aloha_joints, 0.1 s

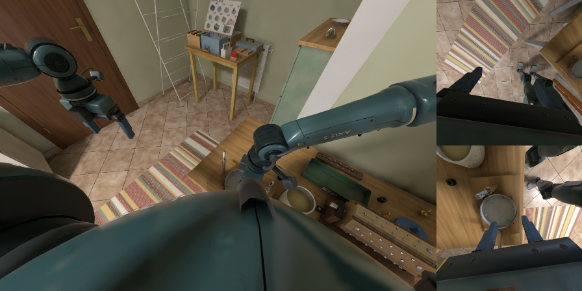R joints 102 20 -120 122 -96 60 30, 317 -45 185, 1 5 -100, -95 32 1, 51. L joints -14 100 14 119 98 -85 31, 349 394 302, 0 0 -100, 0 -100 0, 110. Torso joints 508. Base. Camera 103 14 629, 61 12 -79, 19 -98 0
[-0.252, 1.741, 0.247, 2.083, 1.711, -1.482, 0.550, 1.00, 1.773, 0.351, -2.092, 2.134, -1.671, 1.043, 0.517, 0.47, 0.508, 0.000, 0.000, 0.000]

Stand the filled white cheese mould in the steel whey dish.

[-0.251, 1.741, 0.247, 2.084, 1.711, -1.482, 0.551, 1.00, 1.789, 0.495, -2.177, 2.190, -1.715, 1.020, 0.159, 0.60, 0.508, 0.000, 0.000, 0.000]
